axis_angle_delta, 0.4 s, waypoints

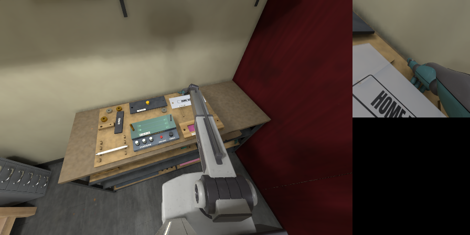R 898 -3 833, 5 1 -100, 96 28 5, 0, tips 64 96 80, 22 63 103, 5 64 108, -12 60 102, -33 81 106. Base. Camera 28 164 1658, 60 -6 -80, -9 -100 0

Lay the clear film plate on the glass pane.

position: -0.6 -0.1 0.3; rotation: -0.24 0.97 0.01 3.5; thumb: 0.0 0.0 0.0; index: 0.0 0.0 0.0; middle: 0.0 0.0 0.0; ring: 0.0 0.0 0.0; little: 0.0 0.0 0.0
base: 0.0 0.0 0.0
